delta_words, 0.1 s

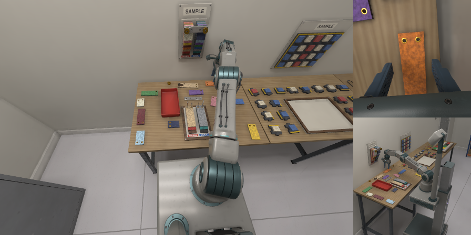R 273 629 781, -10 99 0, -1 0 100, 59. Base. Head -5 56. Camera 695, 0 83 56, 100 0 0

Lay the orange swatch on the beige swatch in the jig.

R down 10 tipaway 0 B500500500
